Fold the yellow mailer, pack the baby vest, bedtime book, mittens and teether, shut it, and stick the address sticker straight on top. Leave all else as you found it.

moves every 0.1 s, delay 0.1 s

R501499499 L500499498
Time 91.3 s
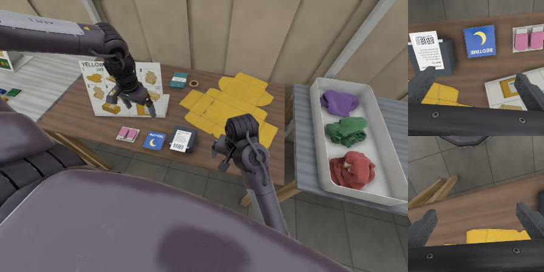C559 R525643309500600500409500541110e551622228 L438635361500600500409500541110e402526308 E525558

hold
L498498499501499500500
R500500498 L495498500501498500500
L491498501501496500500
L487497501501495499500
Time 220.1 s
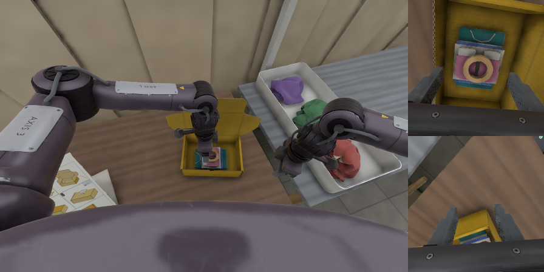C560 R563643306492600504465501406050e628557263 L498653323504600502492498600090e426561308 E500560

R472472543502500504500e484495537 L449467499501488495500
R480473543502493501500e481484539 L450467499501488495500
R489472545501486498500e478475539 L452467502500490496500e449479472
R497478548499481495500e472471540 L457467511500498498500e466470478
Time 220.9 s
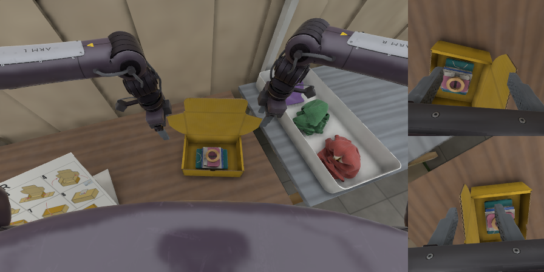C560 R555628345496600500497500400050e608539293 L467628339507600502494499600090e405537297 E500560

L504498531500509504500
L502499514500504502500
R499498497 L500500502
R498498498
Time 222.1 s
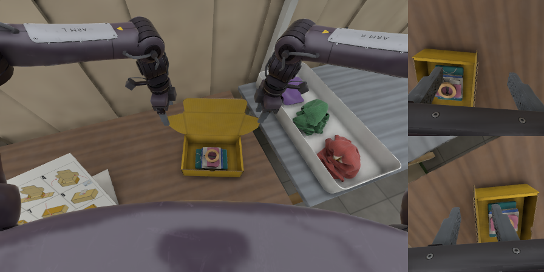C560 R555634347496600496498496400028e602538296 L468634349504600497503503600078e415537303 E500560

R500518497 L500518498500500500460
R500515497 L500514497500500500463
R499509498 L500509498
R499505499 L500505499
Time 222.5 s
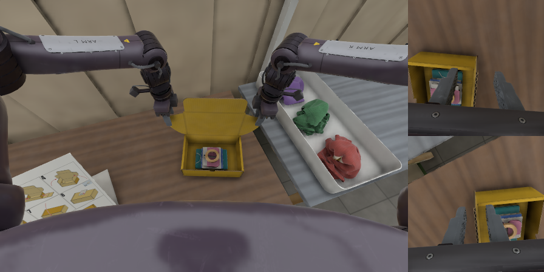C560 R554640347496600497498496400026e602541297 L468640349503600497503503600048e415540304 E500560

hold
hold
hold
L499499498
hold
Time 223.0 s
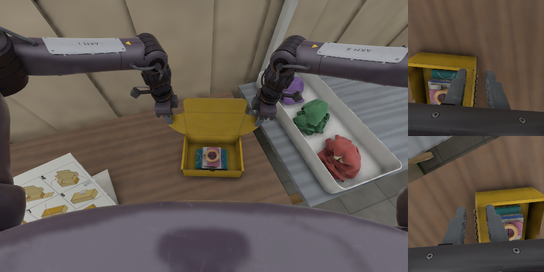C560 R554641347496600497498497400026e602542297 L468641349503600497503503600026e416541304 E500560

hold
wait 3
R499498498
hold
hold
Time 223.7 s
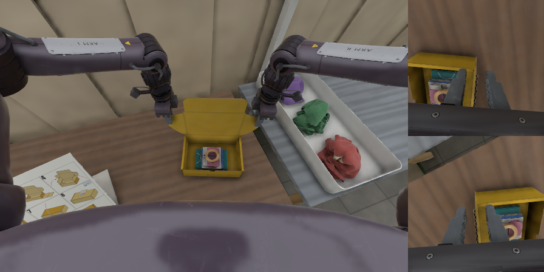C560 R554640347496600497498497400026e602542297 L468641349503600497503503600026e416541304 E500560

hold
R500500498500500500474 L500500499500500500474
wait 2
R499499499
hold
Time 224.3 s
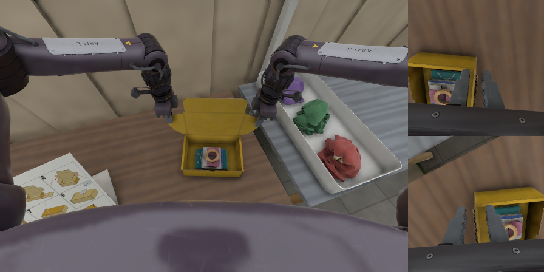C560 R554641347496600497498497400024e602542297 L468641349503600497503503600004e416541304 E500560

hold
hold
hold
hold
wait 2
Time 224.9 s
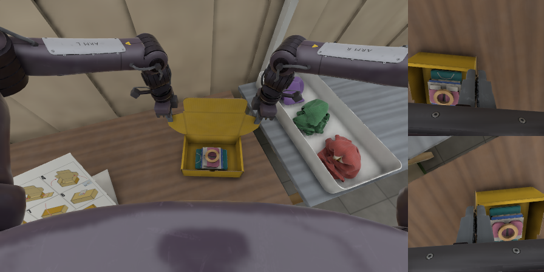C560 R554641347496600497498497400002e602542297 L468641349503600497503503600003e416541304 E500560

hold
L499498498
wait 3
R500499495501507499500 L500499495501493500500
R499499490501515499500 L500499490501484500500
R497499484502524499500 L501499484502475500500
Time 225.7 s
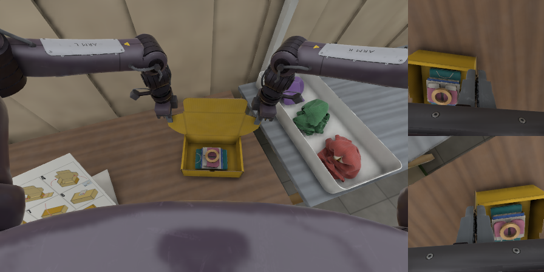C560 R554641345496600498486498401002e604542296 L468641347503600498491502600003e414541303 E500560

R495499480502532499500 L503499480502468500500e491505496
R492500479502537500500 L506499479502464500500e493505497
R490500480503539500500 L509500479503461499500e493509497
R487502481504539501500e502507498 L512502480504460498500e497511499
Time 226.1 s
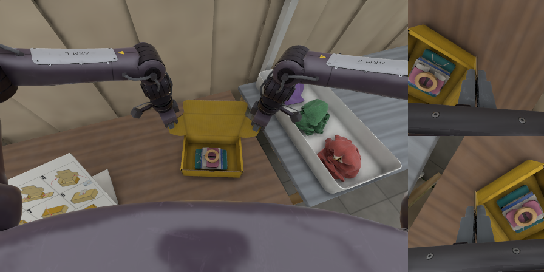C560 R551640337497600505437502422002e609545292 L470641339503600505441498581003e409544301 E500560

R485502482504539502500e500506501 L514502481504461498500e502510501
R483503484505539503500e497507503 L515502483505461497500e504511503
R482504485506539503500 L516503485506461496500e507511504
R483504488506536504500 L516504487506465495500
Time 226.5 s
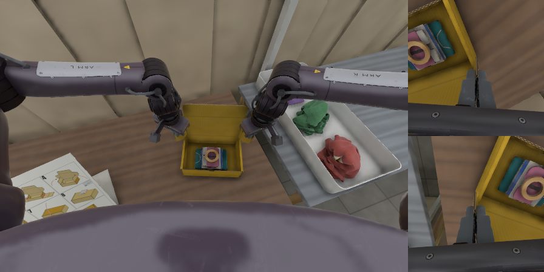C560 R544642330500599515404504472002e608549293 L477643331501599514405496532003e410549302 E500560

R484504490506531505500 L514504490506469495500
R488506490509522504500 L510506489509478495500
R493509488512513503500 L507508487512487496500e497532495
R497510486514506501500 L503510486514494498500e491552487
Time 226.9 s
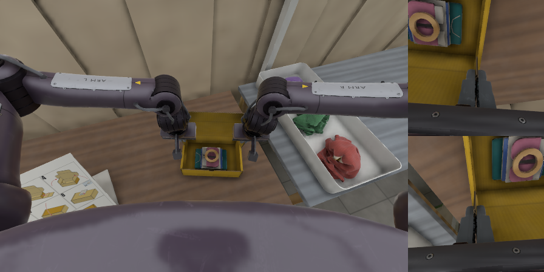C560 R539645326501596529400499507002e607553293 L482645327500596529400501497003e411558302 E500560

R499512486514501500500 L499511486515499499500e490550482
R499513487515499500500 L498512488515501500500e492536484
R500514488515499500500 L499513489515501500500
R500514490514498499500e508519489 L500513490514501500500e493517488
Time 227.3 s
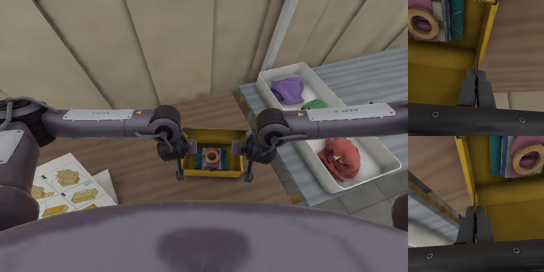C560 R539651321501586551400497507002e608559292 L482651322501586551400503498003e409575296 E500560

R499514490513498499500e505509494 L500512491513502500500e492509489
R501511491510499499500e497494505 L499510492511501501500
Re495492507
R500502499500499500500e499495502 L499500499
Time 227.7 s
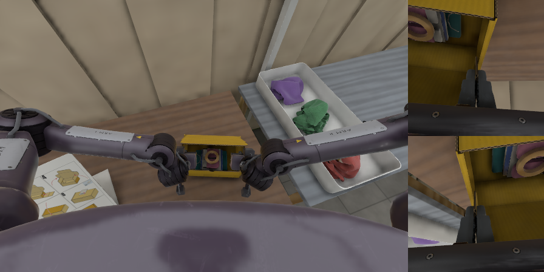C560 R539655319502577564400498505002e608560292 L482655320501577563400502500003e407576294 E500560

Re501498499 Le498498501
hold
hold
L499499499500500500540
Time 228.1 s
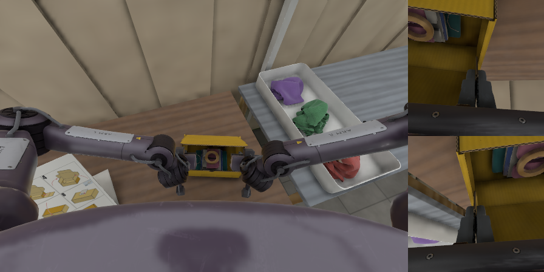C560 R539655318502577564400498505002e608560292 L482656320501577563400502500003e406576294 E500560

L499499499500500500540e497502498
L500499499500500500540e497504496
R500501499 L500499499500499500540e498503499
L500499499500499500540
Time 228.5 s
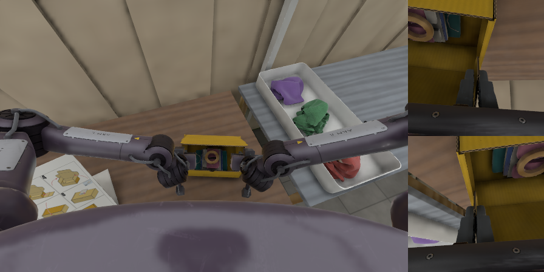C560 R539655318502577564400498505002e608560292 L482655320501577563400502500020e406577293 E500560

L500499499500500500540
L500499499500500500540
L500500499500500500540
L500500499500500500540
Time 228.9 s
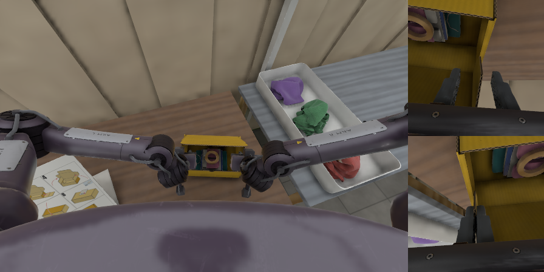C560 R539655318502577564400498505002e608560292 L481656320501577563400502499053e406577293 E500560

L500499499501500500540
L500499499501500500540
L500499499500500500528
hold
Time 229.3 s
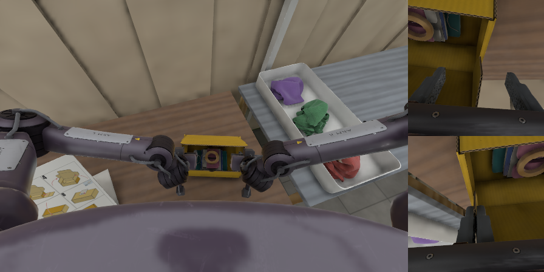C560 R539655318502577564400498505002e608560292 L482655320501577564400502499098e406577293 E500560

hold
hold
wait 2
L500498499e497502498
L500496497e494508493
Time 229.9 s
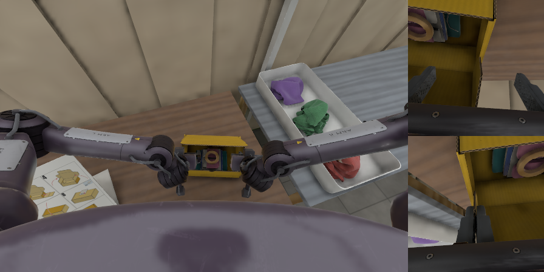C560 R539655318502577564400498505002e608560292 L481655320501577564400502499110e405578292 E500560

L500492492e492516487
L500488488e492524480
L501484486e493534469
L497483488499503502500e493533465
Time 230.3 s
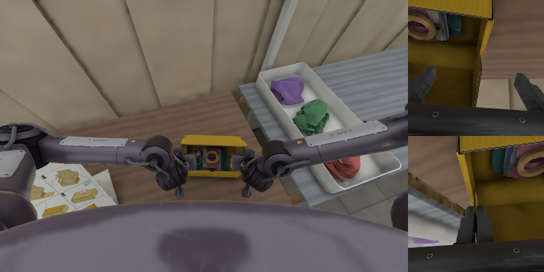C560 R539655318502577564400498505002e608560292 L482651316501577563400502500110e402588282 E500560

L488485495495513506500e486501486
L481487502492522510500e478468505
L479488506491525512500e475460506
L479488506491525512500e478466499
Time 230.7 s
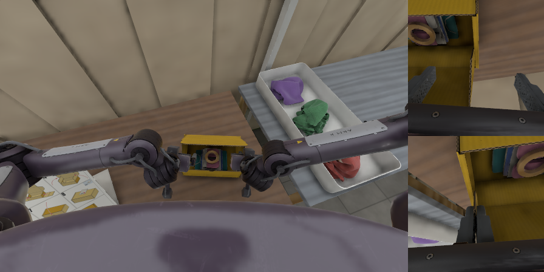C560 R539655319502577564400498505002e609560292 L476645315507583555403492523110e393581279 E500560

L479486506492525512500e482471496
L480481510495525512500
L483471519500526511500
L486464526504527510500
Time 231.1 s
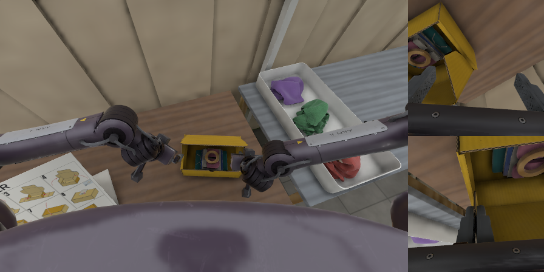C560 R539655318502577564400498505002e609560292 L467637319510589544422479559110e386569276 E500560

L487461529506527509500
L492463526506527509500
L507472517506527510500
L522480509505527511500e512488523
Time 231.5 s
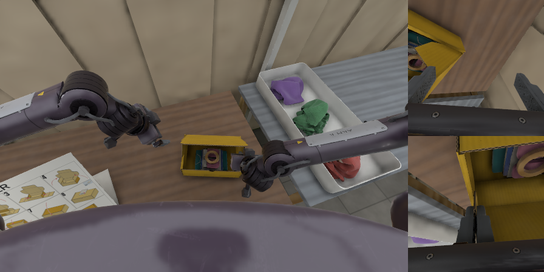C560 R539655319502577564400498505002e609560292 L463621331516587546457465583110e383562275 E500560

L531486503504527512500e519481532
L535489501504526511500e524473533
L538490499504526511500e526470534
L542491498504523510500e535466534
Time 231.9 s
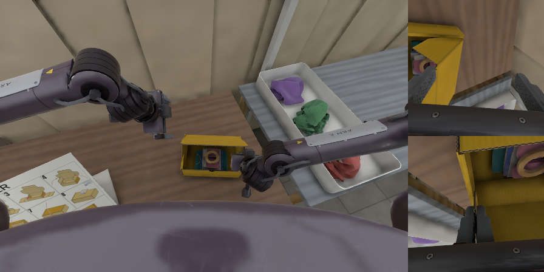C560 R539655318502577564400498505002e609560292 L477615333520588544501455589110e393550289 E500560

L551495496502514506500e547469537
L558499495501505502500e557473536
L560502494500501501500e562481531
L560502493e564486524
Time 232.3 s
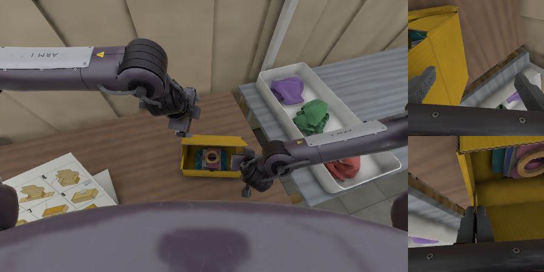C560 R539655318502577564400498505002e608560292 L500614332521588542521454586110e417538305 E500560

L558503490e563486516
L549504490e553492509
L526503492
L506502494
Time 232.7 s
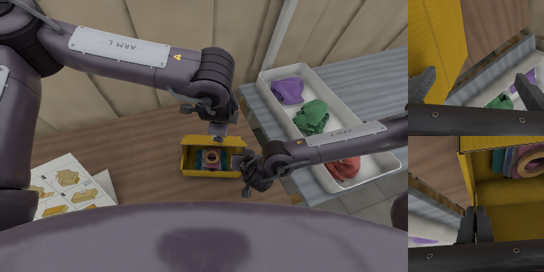C560 R539655318502577564400498505002e608560292 L522616329520588542521454586110e439534310 E500560

hold
hold
hold
hold
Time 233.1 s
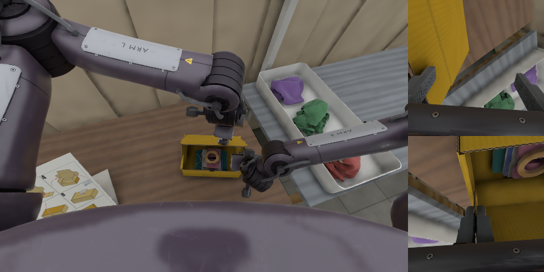C560 R539655318502577564400498505002e609560292 L523616328520588542521454586110e440535310 E500560

R500501499500500500540
R500500499500500500540
R500500499499500501540
R499500499499500501540
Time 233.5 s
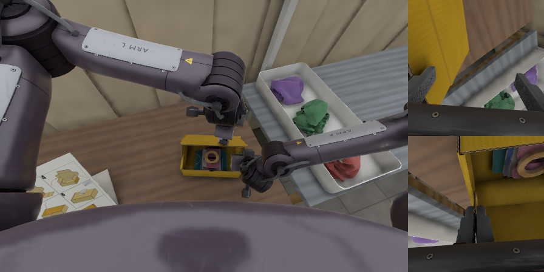C560 R539655318502577564400498505002e608560292 L523616328520588542521454586110e439535310 E500560

R499500499500500500540
R499499500500500500540
R499499499500500500539
hold
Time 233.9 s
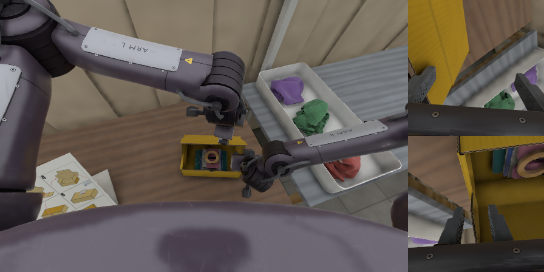C560 R539655318501577564400498505047e608560291 L523616328520588542521454586110e439535310 E500560

R499500499
hold
R499499499
R499498498e505504494
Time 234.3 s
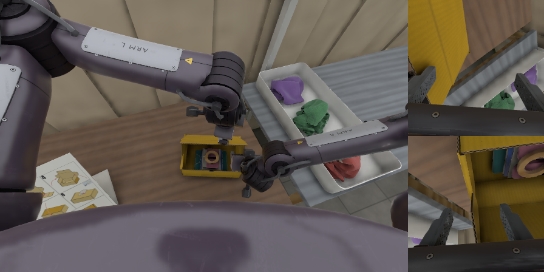C560 R539655318501577564400498505065e608560292 L523616328520588542521454586110e439535310 E500560

R499497497e508506491
R500492494e511506488
R499488489e513510483
R498484486e514514479
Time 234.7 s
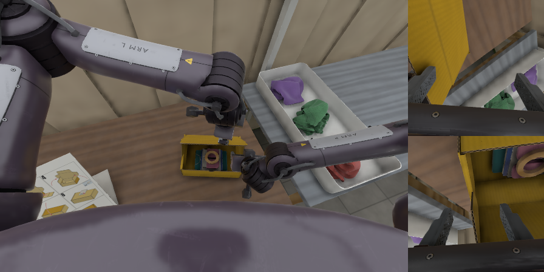C560 R539653316501577564400498505065e613564286 L523616328520588542521454586110e439535310 E500560

R500484487499498500500e513506481
R506491493497493498500
R510498500496488497500
R512500503495487497500e513467491
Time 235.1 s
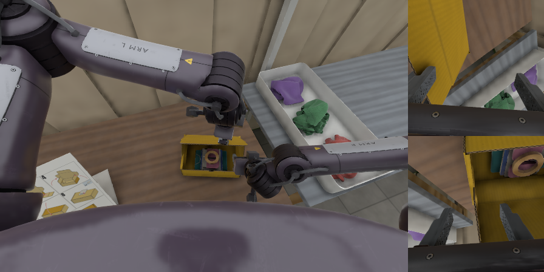C560 R541648313498579561400500497065e618557282 L523616328520588542521454586110e439535310 E500560

R515500504493483497500e522481469
R519501503491478496500e526491457
R520500503492476496500e521496457
R519501503492476497500e514498466
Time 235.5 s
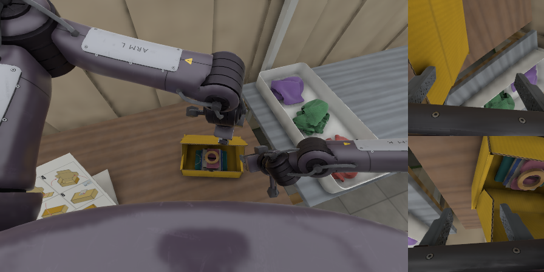C560 R548648315486586549405503468065e628552265 L523616328520588542521454586110e439535310 E500560

R512504506494474498500e508502478
R506507508498473499500
R502509507499474501500
R501508507500474502500
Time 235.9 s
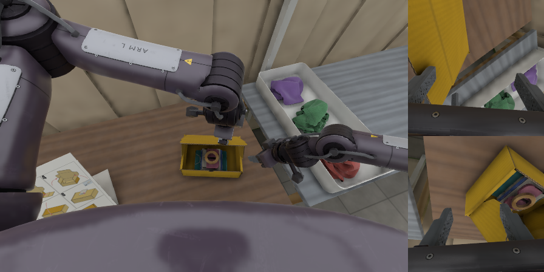C560 R553651318471589535425502434065e630553259 L523617328520588542521454586110e439535310 E500560

R502508507500474502500
R502508506500474501500
R500509507500473501500
R498510507500473502500e489499528
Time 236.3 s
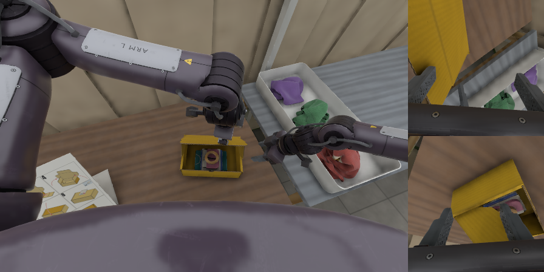C560 R554655321458588520458500409065e628553264 L523617328520588542521454586110e439535310 E500560

R486516508500474502500e482501538
R471523510501475502500e473510548
R471524506501483502500e474512540
R482518501e484510521
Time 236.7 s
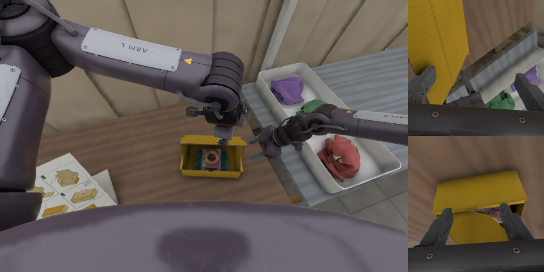C560 R546663325450587502496500400065e618555281 L523616328520588542521454586110e439535310 E500560

R493513498
R499511498500500500500
R500511498
R500513499
